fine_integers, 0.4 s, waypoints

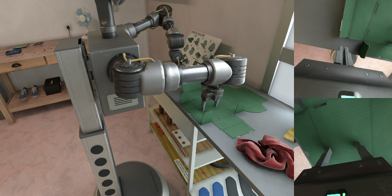R 544 -33 16, -1 12 -99, 100 6 0, 77. L 436 164 84, 11 2 -99, 6 -100 -1, 5. Base. Camera -10 -798 654, 20 83 -53, 96 -28 -7
54412,-3264,1570,-20892,-22265,-1255,7685,43598,16353,8431,-31202,-936,-1720,493,0,0,0

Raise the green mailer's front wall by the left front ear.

54419,-3270,373,-20873,-22245,-1317,7688,38277,11097,6196,-31287,-1111,-1145,0,0,0,6
